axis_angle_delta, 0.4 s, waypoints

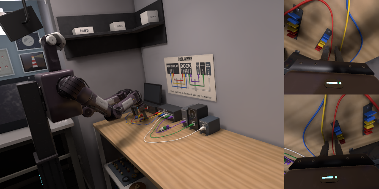R 641 24 33, 30 -6 -95, 43 90 8, 20. L 647 185 29, 22 5 -97, -41 91 -5, 19. Base. Camera -169 -1217 554, 53 82 -22, 81 -57 -15

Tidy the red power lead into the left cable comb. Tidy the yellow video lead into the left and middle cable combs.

right position: 0.0 0.0 -0.4; rotation: 0.81 -0.56 -0.20 0.1
left position: 0.0 0.0 -0.4; rotation: -0.10 -0.98 0.15 0.1
base: 0.0 0.0 0.0
